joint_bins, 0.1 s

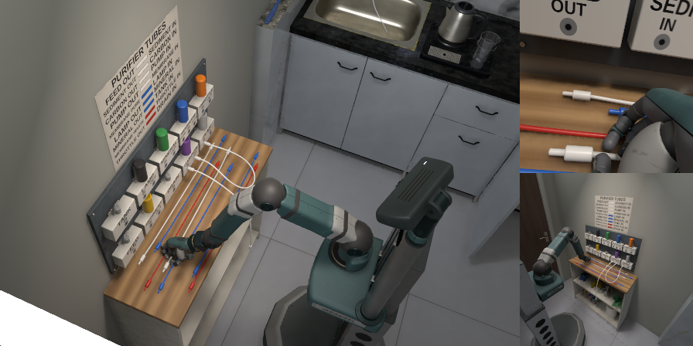R joints -15 53 104 -25 45, 657 192 798, 18 48 -86, 94 -33 1, 0, tips 19 36 106, 19 59 108, 6 43 74. Torso joints 625. Base. Camera 115 889 2517, 18 -57 -80, -92 -38 6

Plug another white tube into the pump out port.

128 128 128 128 128 0 128 128 128 128 128 128 128 128 128 128 128 128 128
